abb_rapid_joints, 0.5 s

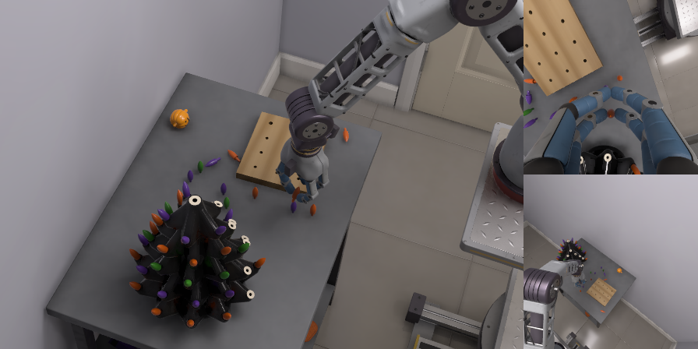R joints -29 31 115 -8 37 -123, 729 217 111, 0 -9 -100, -92 38 -4, 0, tips 18 -6 146, 18 7 146, -18 12 147, -18 -13 147. Torso joints 385. Camera 486 1271 1545, 18 -58 -79, -93 -35 4
MoveAbsJ [-28.7,30.9,114.6,-7.6,37.1,-122.5], vmax, fine, tool0;
g_MoveTo 0.0;
Set_thumb [18.4,-5.9,146.1];
Set_index [18.4,7.0,146.2];
Set_middle [-18.4,12.4,146.6];
Set_ring [-18.4,-12.6,146.6];
Set_torso [385.4];

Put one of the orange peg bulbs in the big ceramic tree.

MoveAbsJ [-30.3,34.5,106.7,7.2,36.2,-119.4], vmax, fine, tool0;
Set_thumb [18.4,-3.6,145.1];
Set_index [18.4,3.2,144.8];
Set_middle [-18.4,6.6,144.6];
Set_ring [-18.4,-6.5,144.6];
